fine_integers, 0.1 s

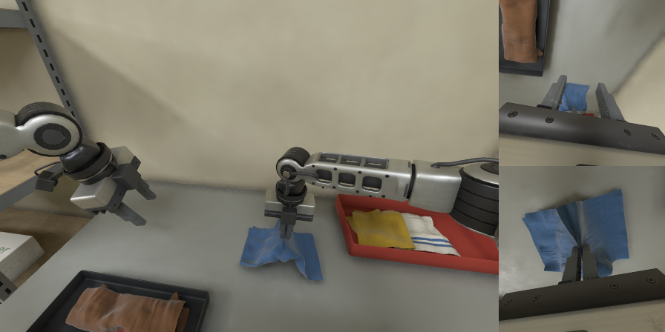R 498 -140 74, 0 0 -100, -26 -97 0, 5. L 477 174 212, 25 -27 -93, 95 -13 29, 50. Base. Head -6 32. Camera 129 -9 513, 85 -8 -52, -10 -100 0
49827,-14020,7351,31147,-4075,29,522,47672,17402,21159,21154,17768,193,4962,0,0,0,-1000,5517

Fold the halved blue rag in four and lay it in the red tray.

49932,-14147,9137,31159,-4069,0,423,47668,17405,21168,21152,17768,195,4962,-2,-1,-1,-995,5522
